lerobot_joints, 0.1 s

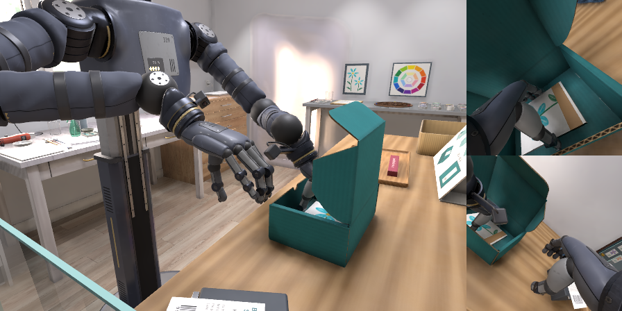R joints 49 62 -68 126 20 -61 67, 519 -211 994, 26 3 -97, 96 13 26, 67, tips 15 6 125, 21 88 126, 4 88 125, -12 88 122, -27 90 109. L joints 44 10 -62 79 11 -71 57, 605 -1 866, 4 0 -100, -100 4 -4, 96, tips 14 16 122, 21 -100 126, 4 -98 125, -12 -99 122, -27 -97 106. Torso joints 776. Base. Camera 755 -584 1195, -54 79 -29, 83 56 -2
{"right_j1.pos": 49.4, "right_j2.pos": 62.0, "right_j3.pos": -68.3, "right_j4.pos": 126.3, "right_j5.pos": 20.5, "right_j6.pos": -61.1, "right_j7.pos": 66.5, "right_grip.pos": 70, "right_thumb_x.pos": 15.2, "right_thumb_y.pos": 5.6, "right_thumb_z.pos": 124.6, "right_index_x.pos": 20.9, "right_index_y.pos": 87.7, "right_index_z.pos": 125.7, "right_middle_x.pos": 4.1, "right_middle_y.pos": 87.9, "right_middle_z.pos": 125.1, "right_ring_x.pos": -12.5, "right_ring_y.pos": 88.4, "right_ring_z.pos": 121.6, "right_little_x.pos": -26.9, "right_little_y.pos": 89.6, "right_little_z.pos": 109.0, "left_j1.pos": 44.3, "left_j2.pos": 10.3, "left_j3.pos": -62.2, "left_j4.pos": 78.9, "left_j5.pos": 10.5, "left_j6.pos": -70.9, "left_j7.pos": 57.1, "left_grip.pos": 100, "left_thumb_x.pos": 14.2, "left_thumb_y.pos": 15.6, "left_thumb_z.pos": 121.6, "left_index_x.pos": 20.7, "left_index_y.pos": -99.6, "left_index_z.pos": 126.1, "left_middle_x.pos": 4.0, "left_middle_y.pos": -98.5, "left_middle_z.pos": 125.3, "left_ring_x.pos": -12.3, "left_ring_y.pos": -98.7, "left_ring_z.pos": 121.7, "left_little_x.pos": -27.3, "left_little_y.pos": -96.6, "left_little_z.pos": 106.3, "t1.pos": 776.2, "forward.pos": 0.0, "left.pos": 0.0, "turn_left.pos": 0.0}

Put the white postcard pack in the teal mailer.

{"right_j1.pos": 49.4, "right_j2.pos": 62.1, "right_j3.pos": -68.3, "right_j4.pos": 126.5, "right_j5.pos": 20.5, "right_j6.pos": -61.2, "right_j7.pos": 66.5, "right_grip.pos": 70, "right_thumb_x.pos": 15.2, "right_thumb_y.pos": 5.1, "right_thumb_z.pos": 123.8, "right_index_x.pos": 21.0, "right_index_y.pos": 87.1, "right_index_z.pos": 125.9, "right_middle_x.pos": 3.9, "right_middle_y.pos": 87.1, "right_middle_z.pos": 124.7, "right_ring_x.pos": -12.5, "right_ring_y.pos": 88.6, "right_ring_z.pos": 122.0, "right_little_x.pos": -27.1, "right_little_y.pos": 90.7, "right_little_z.pos": 109.0, "left_j1.pos": 45.0, "left_j2.pos": 10.7, "left_j3.pos": -61.4, "left_j4.pos": 81.3, "left_j5.pos": 11.5, "left_j6.pos": -73.6, "left_j7.pos": 56.5, "left_grip.pos": 100, "left_thumb_x.pos": 14.2, "left_thumb_y.pos": 18.6, "left_thumb_z.pos": 119.6, "left_index_x.pos": 20.7, "left_index_y.pos": -104.6, "left_index_z.pos": 124.1, "left_middle_x.pos": 4.0, "left_middle_y.pos": -102.5, "left_middle_z.pos": 125.3, "left_ring_x.pos": -12.3, "left_ring_y.pos": -102.7, "left_ring_z.pos": 121.7, "left_little_x.pos": -27.3, "left_little_y.pos": -99.7, "left_little_z.pos": 104.3, "t1.pos": 776.2, "forward.pos": -0.1, "left.pos": 0.0, "turn_left.pos": 0.0}
